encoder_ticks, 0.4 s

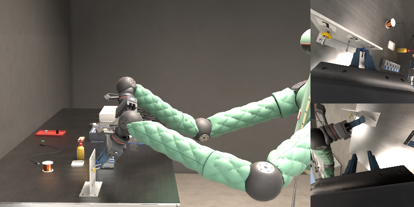R joints 68 -1 -39 69 -103 92 19, 905 223 191, -10 69 -72, 55 -56 -62, 32. L joints 64 50 -53 89 -116 67 -128, 978 374 90, 59 -22 -78, 21 -89 40, 15. Torso joints 585. Camera 636 1882 555, 9 -98 -15, -100 -9 1
2818,2036,1610,2827,874,3093,2261,32,2774,2617,1446,3065,734,2811,591,15,585

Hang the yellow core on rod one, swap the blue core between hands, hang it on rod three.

2818,2036,1610,2827,874,3093,2260,32,2774,2617,1446,3064,735,2811,590,31,585
